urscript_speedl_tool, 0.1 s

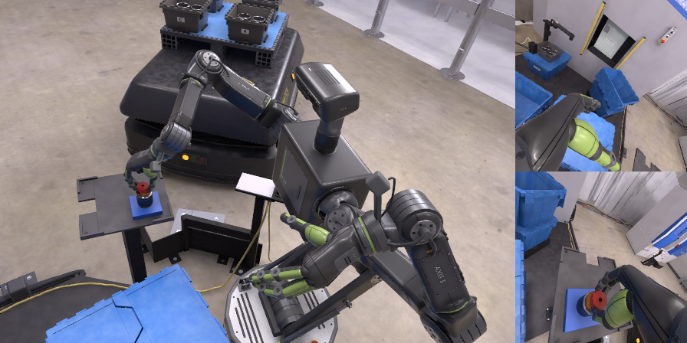R -263 817 803, 0 100 -1, -99 0 17, 29, tips 15 24 124, 24 67 125, 6 69 125, -10 40 58, -21 40 52. L 76 500 371, -77 43 48, 39 -28 88, 96, tips 15 12 123, 21 -106 124, 4 -106 125, -13 -107 122, -28 -104 102. Base. Camera 1840, 7 67 74, 99 -10 0

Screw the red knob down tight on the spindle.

speedl(in_tool([0.000, 0.006, 0.009, 0.05, -0.02, 2.15]), a=5) # right
rq_move(218) # right
set_thumb([0.000, 0.000, 0.000]) # right
set_index([0.000, 0.000, 0.000]) # right
set_middle([0.000, 0.000, 0.000]) # right
set_ring([0.000, 0.000, 0.000]) # right
set_little([0.000, 0.000, 0.000]) # right
speedl(in_tool([0.000, 0.000, 0.000, 0.00, 0.00, 0.00]), a=5) # left
rq_move(0) # left
set_thumb([0.000, 0.000, 0.000]) # left
set_index([0.000, 0.000, 0.000]) # left
set_middle([0.000, 0.000, 0.000]) # left
set_ring([0.000, 0.000, 0.000]) # left
set_little([0.000, 0.000, 0.000]) # left
set_base([0.000, 0.000, 0.00])
